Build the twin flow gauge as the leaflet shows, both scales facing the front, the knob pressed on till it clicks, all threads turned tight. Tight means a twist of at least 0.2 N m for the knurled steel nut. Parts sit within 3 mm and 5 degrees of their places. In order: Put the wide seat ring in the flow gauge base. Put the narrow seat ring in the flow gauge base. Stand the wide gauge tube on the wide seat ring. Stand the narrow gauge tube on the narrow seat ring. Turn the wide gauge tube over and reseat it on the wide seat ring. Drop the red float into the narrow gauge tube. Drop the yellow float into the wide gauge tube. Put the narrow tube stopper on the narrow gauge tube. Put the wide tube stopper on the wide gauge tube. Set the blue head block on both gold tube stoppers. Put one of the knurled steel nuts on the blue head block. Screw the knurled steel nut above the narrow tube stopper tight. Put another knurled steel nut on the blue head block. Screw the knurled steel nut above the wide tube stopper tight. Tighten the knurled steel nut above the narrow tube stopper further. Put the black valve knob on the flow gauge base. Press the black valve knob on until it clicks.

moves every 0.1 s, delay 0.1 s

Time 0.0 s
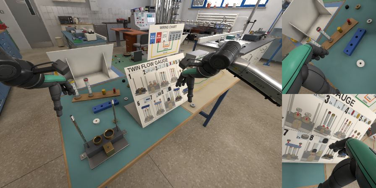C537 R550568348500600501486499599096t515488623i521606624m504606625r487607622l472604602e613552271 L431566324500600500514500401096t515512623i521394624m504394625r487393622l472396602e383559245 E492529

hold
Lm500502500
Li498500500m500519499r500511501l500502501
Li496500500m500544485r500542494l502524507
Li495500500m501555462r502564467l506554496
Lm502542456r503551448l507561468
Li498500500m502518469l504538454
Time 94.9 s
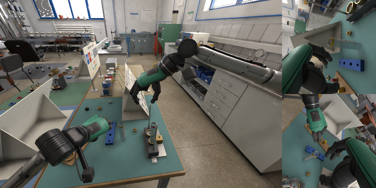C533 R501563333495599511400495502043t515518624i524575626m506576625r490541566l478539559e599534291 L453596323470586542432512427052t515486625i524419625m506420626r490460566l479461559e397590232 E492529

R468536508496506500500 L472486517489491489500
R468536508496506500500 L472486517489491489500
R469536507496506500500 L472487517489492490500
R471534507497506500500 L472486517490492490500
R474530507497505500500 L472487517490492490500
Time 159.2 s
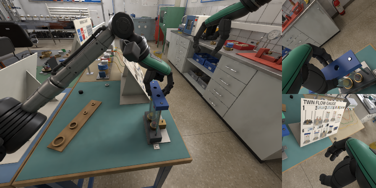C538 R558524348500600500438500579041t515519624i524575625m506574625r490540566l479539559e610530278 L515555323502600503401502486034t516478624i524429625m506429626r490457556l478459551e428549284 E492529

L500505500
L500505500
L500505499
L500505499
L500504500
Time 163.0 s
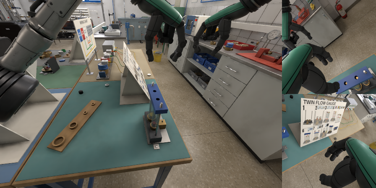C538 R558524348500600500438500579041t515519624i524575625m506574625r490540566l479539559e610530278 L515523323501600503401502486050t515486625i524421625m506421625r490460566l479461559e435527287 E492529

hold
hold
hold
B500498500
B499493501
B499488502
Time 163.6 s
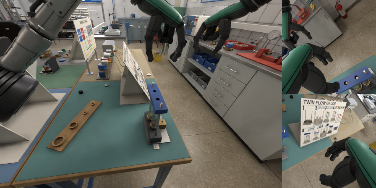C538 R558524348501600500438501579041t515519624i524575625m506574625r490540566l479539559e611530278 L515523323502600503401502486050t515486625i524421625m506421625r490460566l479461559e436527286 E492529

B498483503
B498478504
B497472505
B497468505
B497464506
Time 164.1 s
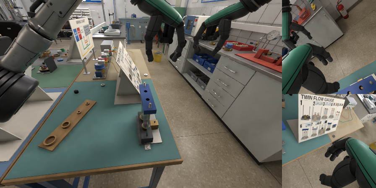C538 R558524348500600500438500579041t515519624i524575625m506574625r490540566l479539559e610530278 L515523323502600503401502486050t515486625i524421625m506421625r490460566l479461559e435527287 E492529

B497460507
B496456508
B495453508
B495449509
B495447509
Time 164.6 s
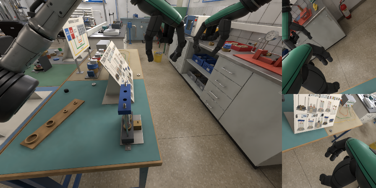C538 R558524348500600500438500579041t515519624i524575625m506574625r490540566l479539559e610530278 L515523323502600503401502486050t515486625i524421625m506421625r490460566l479461559e435527287 E492529

B495445509
B495444509
B495442510
B495442510
B495442510
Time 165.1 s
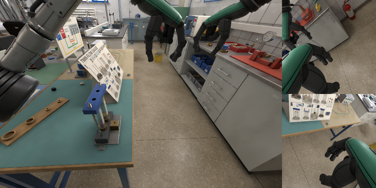C538 R558524348500600500438500579041t515519624i524575625m506574625r490540566l479539559e610530278 L515523323501600503401502486050t515486625i524421625m506421625r490460566l479461559e435527287 E492529

B495442510
B495442510
B495444509
B495446509
B495448509
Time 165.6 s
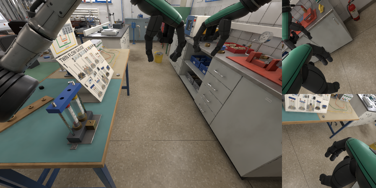C538 R558524348500600500438500579041t515519624i524575625m506574625r490540566l479539559e609530278 L515523323501600503401502486050t515486625i524421625m506421625r490460566l479461559e435527287 E492529

B495451509
B496454508
B496458507
B496462506
B497466506
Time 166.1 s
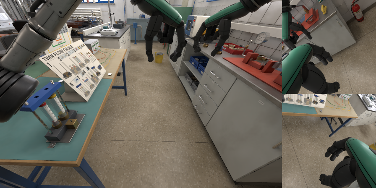C538 R558524348500600500438500579041t515519624i524575625m506574625r490540566l479539559e609530278 L515523323501600503401502486050t515486625i524421625m506421625r490460566l479461559e434527286 E492529

B497470505
B497475504
B498480503
B499485503
B499490502
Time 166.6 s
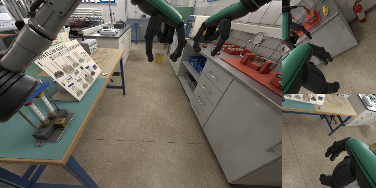C538 R558524348500600500438500579041t515519624i524575625m506574625r490540566l479539559e609530278 L515523323501600503401502486050t515486625i524421625m506421625r490460566l479461559e434527287 E492529

B500495501
B502498500
B505497501
B510495502
B515493503
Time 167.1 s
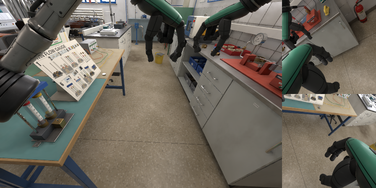C537 R558523348500600500438500579041t515519624i524575625m506574625r490540566l479539559e610530279 L515523323502600504401502486050t515486625i524421625m506421625r490460566l479461559e435527287 E492529

B520490503
B524488504
B527486505
B530485506
B534483506
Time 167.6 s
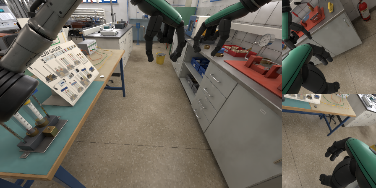C538 R558524348500600500438500579041t515519624i524575625m506574625r490540566l479539559e610530278 L515523323501600503401502486050t515486625i524421625m506421625r490460566l479461559e435527287 E492529

B536482506
B538481507
B539480507
B539480507
B539480508
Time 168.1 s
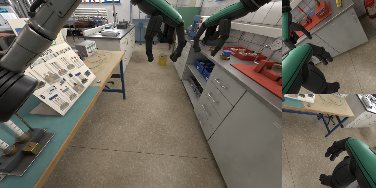C538 R558524348500600500438500579041t515519624i524575625m506574625r490540566l479539559e610530278 L515523323501600503401502486050t515486625i524421625m506421625r490460566l479461559e435527286 E492529

B539480507
B538481507
B536482507
B534483506
B531484505
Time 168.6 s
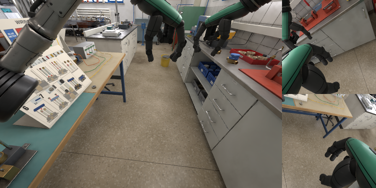C538 R558524348500600500438500579041t515519624i524575625m506574625r490540566l479539559e610530278 L515523323501600503401502486050t515486625i524421625m506421625r490460566l479461559e435527286 E492529

B528486505
B524488505
B520490504
B515492503
B510494502
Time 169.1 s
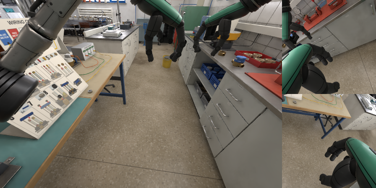C538 R558524348500600500438501579041t515519624i524575625m506574625r490540566l479539559e610530278 L515523323501600503401502486050t515486625i524421625m506421625r490460566l479461559e435527286 E492529

B506497501
hold
hold
hold
hold
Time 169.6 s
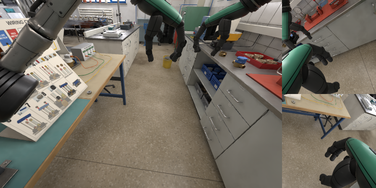C538 R558524348500600500438500579041t515519624i524575625m506574625r490540566l479539559e610530278 L515523323501600503401502486050t515486625i524421625m506421625r490460566l479461559e435527287 E492529

hold
hold
hold
hold
L489506508500496500500t500495500i499505500m500505500
L479514517500492500500
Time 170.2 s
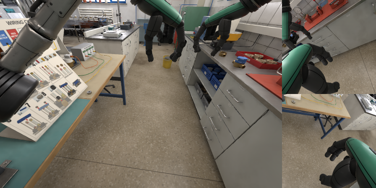C538 R558524348500600500438500579041t515519624i524575625m506574625r490540566l479539559e610530278 L515523324501600503401502486050t515486625i524421625m506421625r490460566l479461559e434527286 E492529

L470520524500489500500
L466522527500487499500t500491498i500504499m500503499r500500499
L464523529500486499500t500499500i500501500m500501501r499500500
L464524529500486500500
L465524529500486500500m500500501
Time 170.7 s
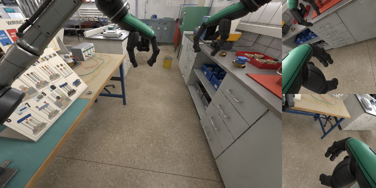C538 R558524348500600500438500579041t515519624i524575625m506574625r490540566l479539559e610530278 L498535337502600503407503464036t515478624i523427625m506426625r490460566l479461559e422536284 E492529

L465523528500486500500
L464523529500486500500r501500500
L464524529500486500500
L464524529500486500500
L464524528500487500500e488506494
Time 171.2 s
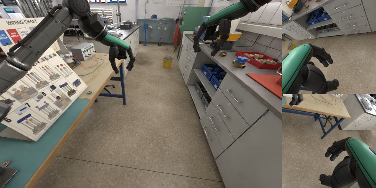C538 R558524348500600500438500579041t515519624i524575625m506574625r490540566l479539559e610530278 L479548353501600503420503441039t515480625i523426625m506426626r490460566l478461559e414542280 E492529

L465524527501487500500e489505494
L464524527501486500500
L464526525500486499500
L463528523500486500500
L463528521501486500500
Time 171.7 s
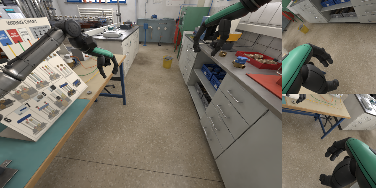C538 R558524348500600500438500579041t515519624i524575625m506574625r490540566l479539559e610530278 L459562368501600503437503422039t515480625i523426625m506426626r490460566l479461559e410545278 E492529

L463529520501486500500
L462530518500486500500
L463531517500486500500
L463531517500486500500
L463532516500486500500
